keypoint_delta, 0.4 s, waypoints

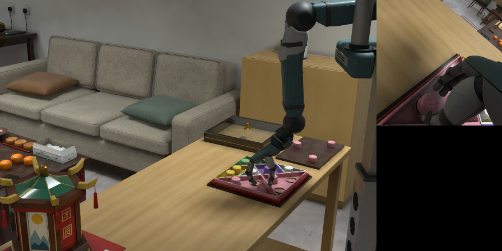R 266 784 1648, 5 97 -24, -95 12 30, 40, tips 15 19 125, 21 73 126, 4 74 126. Base. Camera 834, 0 33 94, 100 -1 0

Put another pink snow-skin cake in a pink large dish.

R523490475501501505507499495t500501500i500500500m500500500 B500500500
